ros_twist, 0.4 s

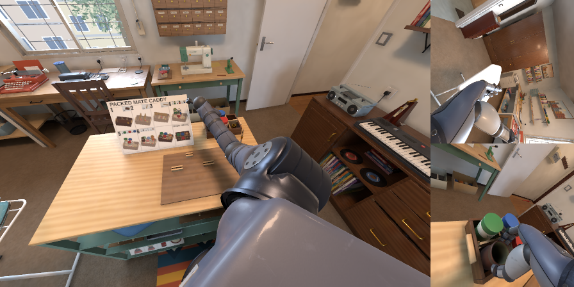R 501 -646 94, -1 -1 -100, -4 -100 1, 47, tips 15 14 124, 24 77 125, 6 76 125, -10 43 56, -22 42 51. L 556 336 573, 96 -23 17, -28 -86 42, 96, tips 15 12 123, 21 -106 124, 4 -106 125, -13 -107 122, -28 -104 102. Base. Head -57 47. Camera 94 -67 674, 37 -56 -74, -83 -55 0

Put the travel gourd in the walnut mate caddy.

right_twist: {linear: {x: 0.000, y: 0.000, z: -0.002}, angular: {x: 0.00, y: 0.00, z: 0.00}}
right_gripper: {position: 0.039}
right_thumb: {thumb_x: -0.004, thumb_y: -0.044, thumb_z: 0.007}
right_index: {index_x: 0.003, index_y: 0.025, index_z: 0.005}
right_middle: {middle_x: 0.000, middle_y: 0.018, middle_z: 0.005}
right_ring: {ring_x: 0.000, ring_y: 0.000, ring_z: 0.000}
right_little: {little_x: 0.000, little_y: 0.000, little_z: 0.000}
left_twist: {linear: {x: 0.000, y: 0.000, z: 0.000}, angular: {x: 0.00, y: 0.00, z: 0.00}}
left_gripper: {position: 0.096}
left_thumb: {thumb_x: 0.000, thumb_y: 0.000, thumb_z: 0.000}
left_index: {index_x: 0.000, index_y: 0.000, index_z: 0.000}
left_middle: {middle_x: 0.000, middle_y: 0.000, middle_z: 0.000}
left_ring: {ring_x: 0.000, ring_y: 0.000, ring_z: 0.000}
left_little: {little_x: 0.000, little_y: 0.000, little_z: 0.000}
cmd_vel: {linear: {x: 0.000, y: 0.000}, angular: {z: 0.000}}
head: {pan: 0.00, tilt: 0.00}
